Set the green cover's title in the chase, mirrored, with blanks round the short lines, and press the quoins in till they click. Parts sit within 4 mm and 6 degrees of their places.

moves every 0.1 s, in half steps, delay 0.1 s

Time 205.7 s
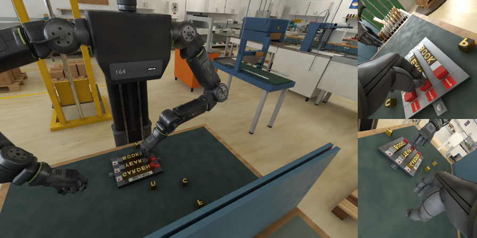C533 R419632337500600501591500542038t513514605i520564605m505564605r492534556l482533550e349543355 L473643390500600500589500545000t513463604i520459605m505460604r492464547l482465543e551587445

L473492558
L470498561
L477506546
L488516526
L496522512t500495499i499503499m500501499r500499498l500500499
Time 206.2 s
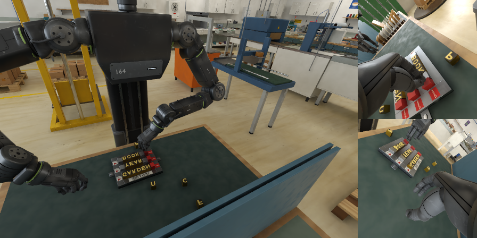C533 R419632337500600501591500542038t513514605i520564605m505564605r492534556l482533550e349543355 L468643400500600500589500545000t513463604i520459605m505460604r491464547l481465543e549588452

L499524506t500498500i499502500m500500499r500501500l501500500
L500524504t500498499i499501499m499500500r500501502l501501501
L502526503t500495497i499504498m500502499r500502504l501501503
L502526503t501489496i498506498m500505498r500501502
L501524502t502486495i498506498m500507497l500500501
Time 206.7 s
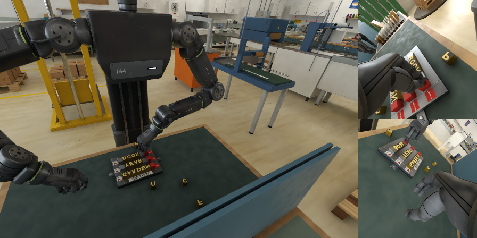C533 R419632337500600500591500542038t513514605i520564605m505564605r492534556l482533550e350543355 L468644400500600499589501545000t512463603i520460605m505460604r492465550l482466545e549588452

L501514502r500499498l500500499
L501502502
L501492502t502490496i498505498m500504498
L501482502t501491497i499504498m500503498
Lt501492497
L500486504t501491497m499504498r500500501
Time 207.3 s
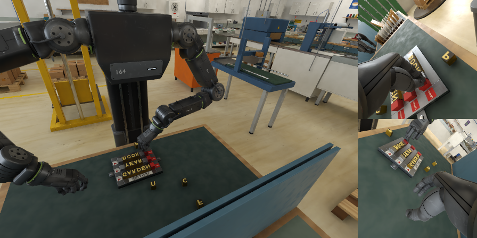C533 R419632337500600501591500542038t513514605i520564605m505564605r492534556l482533550e349543355 L468643400500600500590500545000t513463604i520458605m506460605r492464548l482466544e549588452

Lt501489495i498506497m499505497r499500500
Lt501488495i497507497
L501498502t501488495m500506497r500500499
Ll500499499
L504494500m499505497
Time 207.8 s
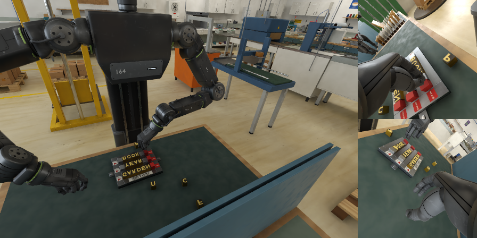C533 R419632337500600501591500542038t513514605i520564605m505564605r492534556l482533550e349543355 L468642400500600500589500545000t513461603i520457605m506460604r491464548l482466544e549588452

L526462496t500497497i500501499m499498499r500500501l500500501
L554432492t499513500i502486501m500486501r500502503l501501503
L591434483t500524501i502479501m500479501r500501504l500501504
L619458479t499525501i500480500m499480501l500501503
L638482474t500516501m499486501r500500502
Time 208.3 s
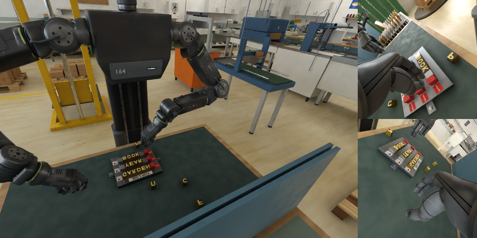C533 R419632337500600501591500542038t513514605i520564605m505564605r492534556l482533550e349543355 L477633398500600500589500545019t513475604i522443607m505445605r492466551l482466546e559580452

L645492472m500493500r500500502l500500501
L649496470t500502500l500500501
L648498468i499500500r500500502l500500501
L635498471l500500501
L620498476r500500502
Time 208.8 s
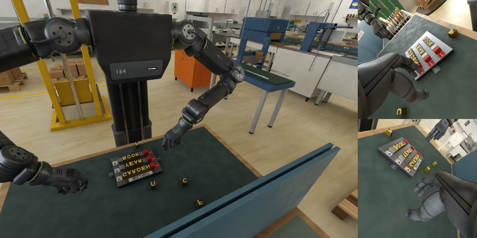C533 R419632337500600501591500542038t513514605i520564605m505564605r492534556l482533550e349542355 L505632392500600500590500544039t513486604i520435606m505435605r492466553l481466548e572562454

L594498481500500500500l501500501
L568498488l501501502
L541500493l501500501
Ll500501501
L507500500
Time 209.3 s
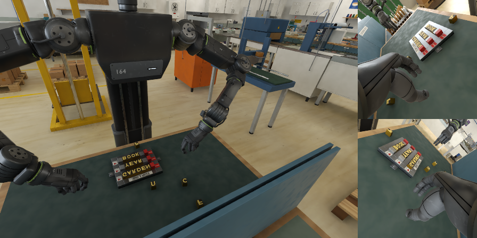C533 R419632337500600500591500542038t513514605i520564605m505564605r492534556l482533550e349542355 L521632389500600500590500544039t513486604i520435606m505435605r492466555l482467550e575557455

hold
hold
hold
hold
hold
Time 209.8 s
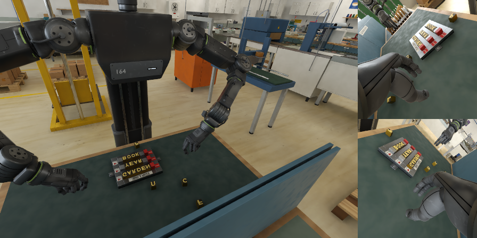C533 R419632337500600500591500542038t513514605i520564605m505564605r492534556l482533550e349542355 L521632389500600500590500544039t513486604i520435606m505435605r492466555l482467550e575557455

hold
hold
hold
hold
hold
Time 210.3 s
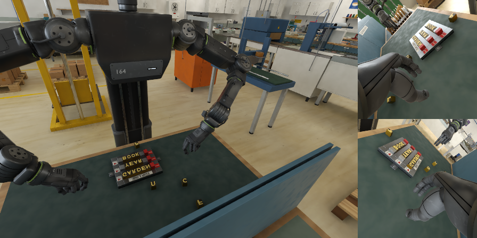C533 R419632337500600500591500542038t513514605i520564605m505564605r492534556l482533550e349542355 L521632389500600500590500544039t513486604i520435606m505435605r492466555l482467550e575557455

done
